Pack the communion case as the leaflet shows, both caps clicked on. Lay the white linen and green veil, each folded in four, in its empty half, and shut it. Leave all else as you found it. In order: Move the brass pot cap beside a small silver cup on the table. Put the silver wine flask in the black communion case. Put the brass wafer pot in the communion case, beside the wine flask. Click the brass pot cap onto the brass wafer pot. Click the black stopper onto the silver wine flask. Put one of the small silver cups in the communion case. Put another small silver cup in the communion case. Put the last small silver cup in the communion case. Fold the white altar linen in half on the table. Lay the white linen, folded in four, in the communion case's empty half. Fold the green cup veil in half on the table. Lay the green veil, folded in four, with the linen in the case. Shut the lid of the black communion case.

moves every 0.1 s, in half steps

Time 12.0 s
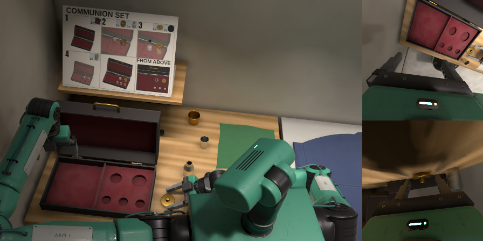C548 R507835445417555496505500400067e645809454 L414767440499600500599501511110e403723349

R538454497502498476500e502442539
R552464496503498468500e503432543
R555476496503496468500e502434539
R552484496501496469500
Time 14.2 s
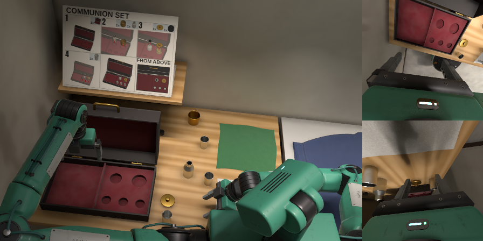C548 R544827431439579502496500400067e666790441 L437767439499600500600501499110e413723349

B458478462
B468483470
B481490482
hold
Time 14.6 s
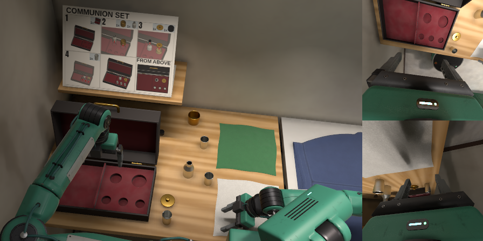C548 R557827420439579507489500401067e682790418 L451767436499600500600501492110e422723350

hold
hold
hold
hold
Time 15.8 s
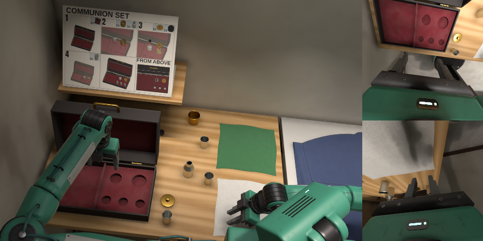C548 R564825422447584506489500401030e685786419 L451775438499600502599501487070e422725349

R601492524497498467500 L546582518513522498500
R610504532497500462500 L571572527518526497500
R612514538497500462500 L587558532518530494500
R610514539497498462500e537450492 L595548533518530494500
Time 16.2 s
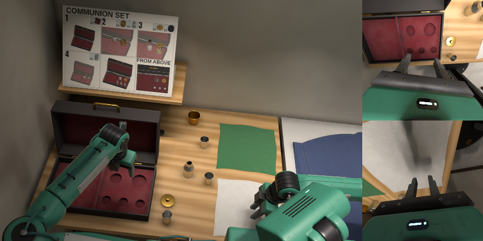C548 R588826429471596503490500401030e695774417 L467791445505599514594500467063e420737354

R611510537498498464500e533452490 L599544531518528494500
R607502532497500467500e535458486 L601542527517528492500
R599498525497500470500e526464488 L601542524514528492500
R571504514498498474500 L601544524514526492500
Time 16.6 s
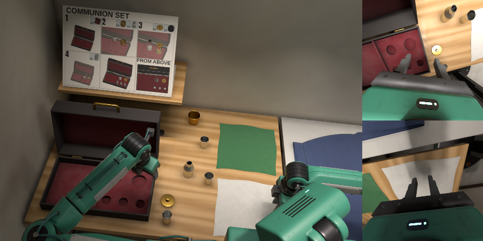C548 R609827435494600500490500400030e702765414 L489801451514596523585500448063e422766367

R540512507498500481500 L599548528514526492500
R517510502500500490500 L591552534511524492500
L585556539510520493500
L576558540510516493500
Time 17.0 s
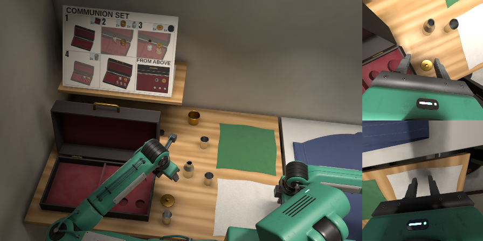C548 R613828436500600500491500400030e702764415 L508813459524593527575500434063e431787379

L566554540508514494500
L546542531505510496500
L529528521503506498500
L513512510
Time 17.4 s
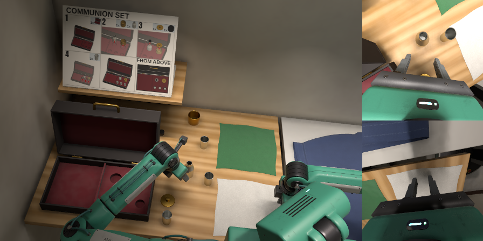C548 R613828436500600500491500400030e702764415 L517822465528592528571500429063e439797386

hold
hold
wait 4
L502496496
hold
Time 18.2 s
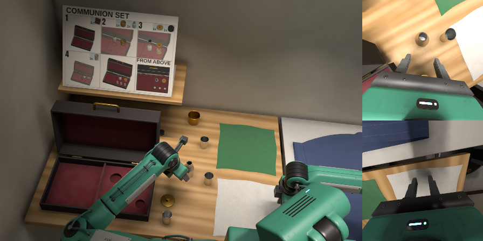C548 R613828436500600500491500400030e702764415 L517822465528592528571500429063e439797386

hold
hold
L510510517
L519524536500502500500
L531532541
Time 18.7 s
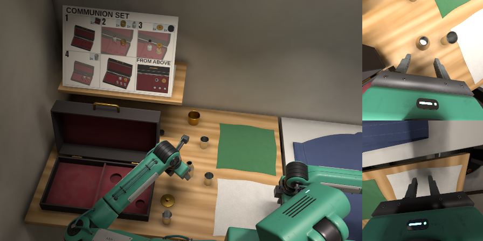C548 R612828436500600500491500400030e702764415 L518823468528592528571500429063e442799389

L536532538
L530526530
L523518520
L513508508
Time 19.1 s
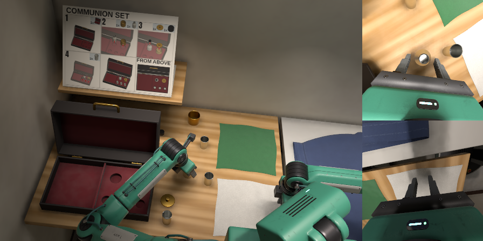C548 R613828436500600500491500400030e702764415 L525831476528592528570500429063e449804394

hold
hold
L500498500502500499469
hold
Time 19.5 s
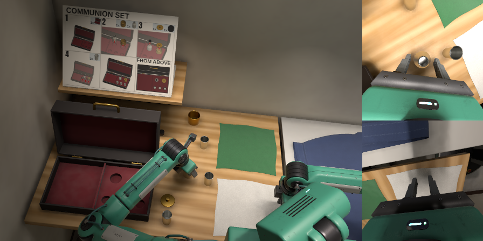C548 R613828436500600500491500400030e702764415 L526831477529591528570500429062e450805395

hold
hold
L498494494
L485480484
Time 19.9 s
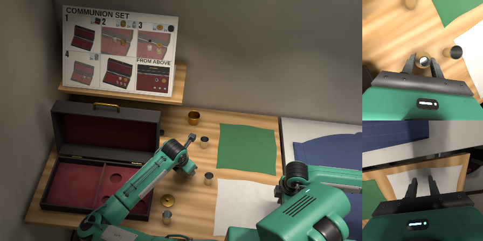C548 R613829436500600500491500400030e702764415 L525830476529591528570500429042e449805394

L471464472
L450450460
L432444456
L417448460
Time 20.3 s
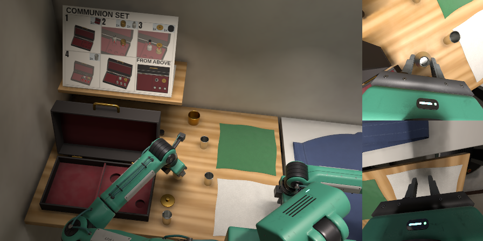C548 R612828436500600500491500400030e702764415 L513820468529591529570500429042e439797387

L410456470
L404468480
L400480488498498501500
L397488493
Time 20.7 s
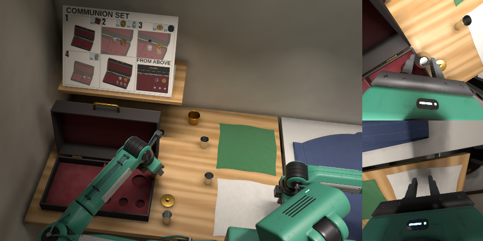C548 R612828436500600500491500400030e702764415 L491814465529592528571500429042e427782373

L394492495
L395496497
L396500499
L399504496
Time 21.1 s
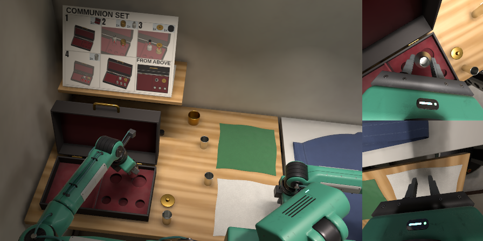C548 R612828436500600500491500400030e702764415 L468815465529592528570499429042e421764363

L406506496501498502500
L429510496
L456512495
L479508496
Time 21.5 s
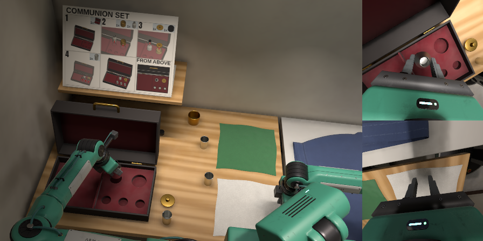C548 R613828436500600500491500400030e702764415 L455817465528592528571500430042e419748360

hold
hold
hold
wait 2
L504496495
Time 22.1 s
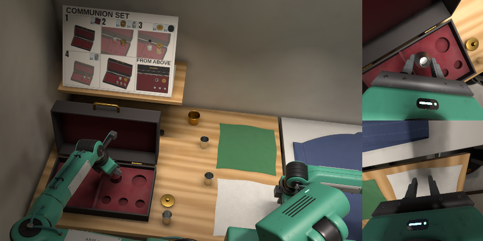C548 R612828436500600500491500400030e702764415 L454817465528592529571500430042e419748360

hold
hold
hold
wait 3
L499512496
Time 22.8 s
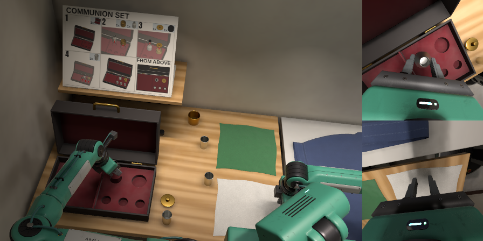C548 R612828436500600500491500400030e702764415 L455818465528592529571500430042e419747360

L498530497
L500538497
L500534497
L500528497
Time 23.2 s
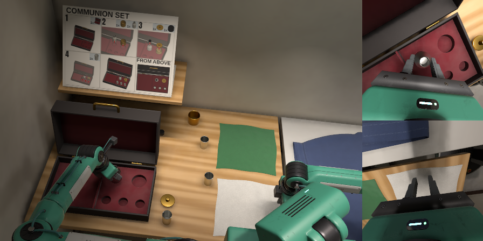C548 R612828436500600500491500400030e702764415 L454826465528592528571500430042e419754360

L502522496
L502512496
hold
hold
hold
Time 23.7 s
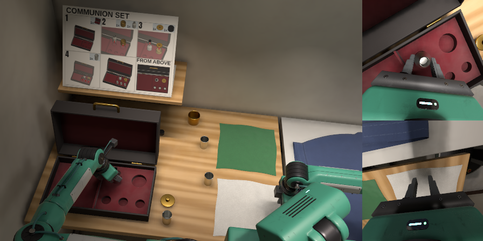C548 R613828436500600500491500400030e702764415 L454828465528592529571500430042e420757360

L500498497
hold
hold
hold
L500496497
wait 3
L502496496500500500511
hold
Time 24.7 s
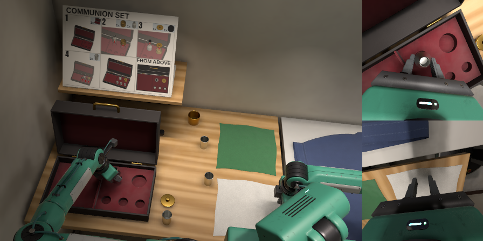C548 R612828436500600500491500400030e702764415 L454828465528592528571500430042e420757360

hold
hold
hold
L503484498
L507460500502496499500
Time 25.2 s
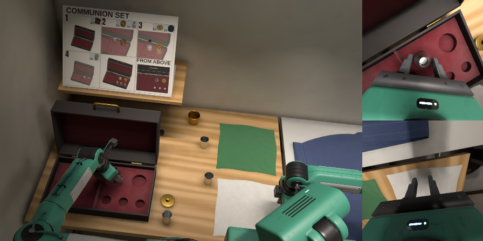C548 R612828436500600500491500400030e702764415 L454827465528592528571500430053e419756360

L518432501502492499500
L533412500502490499500
L555412496502486499500
L575426493503484498521
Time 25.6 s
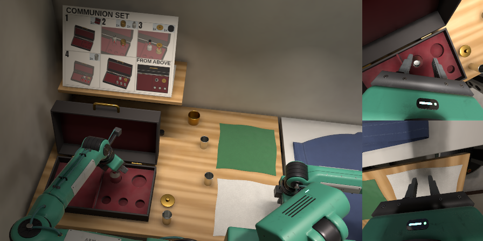C548 R613828436500600500491500400030e702764415 L462811465527591532576500436053e419747360

L590452490503482498500
L600474487503482498500
L606492490503482498500
L608504496503482498500
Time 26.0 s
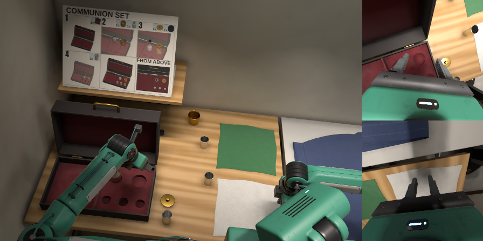C548 R612828436500600500491500400030e702764415 L479804463524590537584500445074e421766364

L607510509503480498500
L604512524503480498500
L595512543503480498500
L587514559503478498500
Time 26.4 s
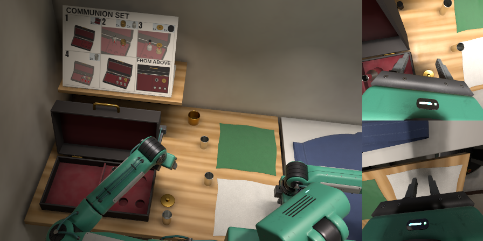C548 R613828436500600500491500400030e702764415 L504807469518589543592500460074e433790382

L579514571503478498500
L568514579504480499500
L558512587504480499500
L552512591504480499500
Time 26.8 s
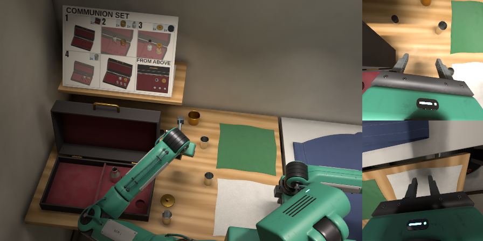C548 R613828436500600500491500400030e702764415 L519811486512587547597500476074e452801401

L544514595504482499500
L538516597504482499500
L535516599504480499500
L532516599506480501500
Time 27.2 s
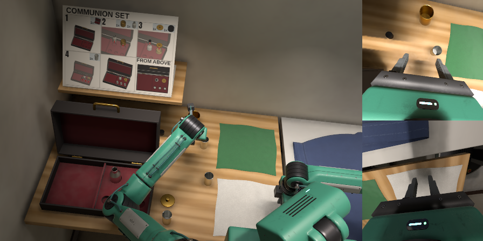C548 R613828436500600500491500400030e702764415 L527814505506586550599500488074e469803416

L528518599506480501500
L523520600504480499500
L519520598504480499500
L510522593506480501500
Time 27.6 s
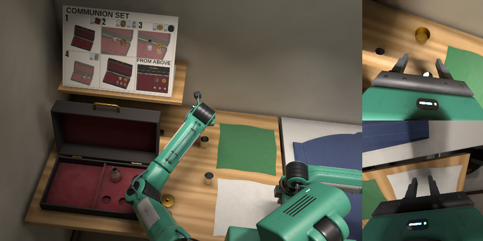C548 R613828436500600500491500400030e702764415 L535818530497585553600500505074e487800427

L501520577506482501500
L494516552504488499500
L492510529503494500500
hold
